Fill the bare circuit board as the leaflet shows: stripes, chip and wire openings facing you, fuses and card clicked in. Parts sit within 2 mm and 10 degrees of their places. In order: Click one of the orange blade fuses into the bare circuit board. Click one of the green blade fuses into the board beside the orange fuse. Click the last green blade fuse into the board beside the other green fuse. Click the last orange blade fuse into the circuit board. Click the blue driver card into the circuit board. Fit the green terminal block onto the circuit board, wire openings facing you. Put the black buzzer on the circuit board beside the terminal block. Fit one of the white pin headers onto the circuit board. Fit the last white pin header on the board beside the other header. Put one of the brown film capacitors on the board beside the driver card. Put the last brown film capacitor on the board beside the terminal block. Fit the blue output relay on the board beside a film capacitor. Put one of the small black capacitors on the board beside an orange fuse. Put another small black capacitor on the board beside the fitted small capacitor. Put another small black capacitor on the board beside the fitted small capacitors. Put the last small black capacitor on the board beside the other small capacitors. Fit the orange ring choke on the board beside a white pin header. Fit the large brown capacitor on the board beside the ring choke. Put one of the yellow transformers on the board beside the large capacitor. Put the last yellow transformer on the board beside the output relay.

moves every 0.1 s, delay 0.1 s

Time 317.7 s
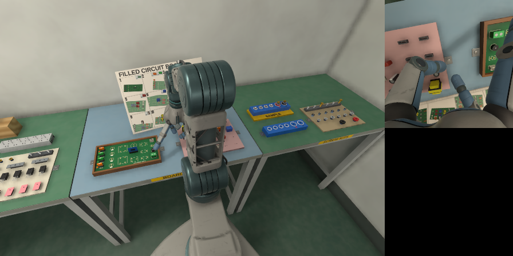C545 R485648389496600500421497562021t500480657i624500639m500520658r376500638e505550328 E463545

R536500496501481498500
R537500496501482498500
R536500495501482499500
R536501496501481499500
R536502496501481499500
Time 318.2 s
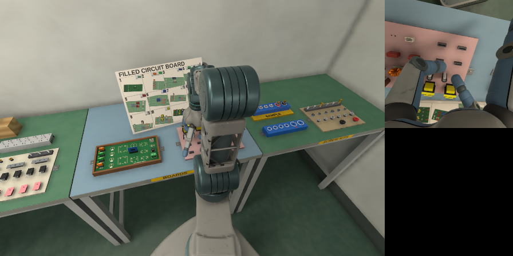C545 R504648387498600501405498531021t500480657i624500639m500520658r376500638e515550323 E463545

R536503496501482499500
R536504496501482499500
R534506496501482498500
R530509496501483498500
R522513497501487499500
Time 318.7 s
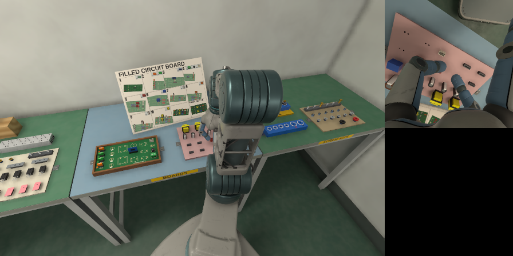C545 R523650385499600503400499498021t500480657i624500639m500520658r376500638e524550320 E463545

R513516499501491500500
R506516499500494500500
R502512500
R500507500
hold
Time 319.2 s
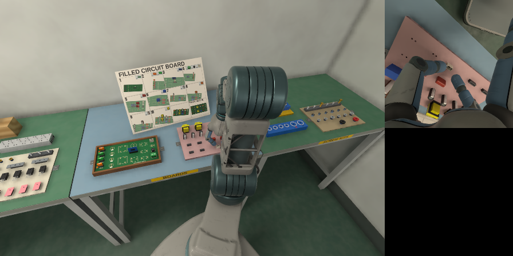C545 R528658384499600503401499485021t500480657i624500639m500520658r376500638e527550324 E463545

hold
hold
R500504500
R501507499
R501508499
R500507500
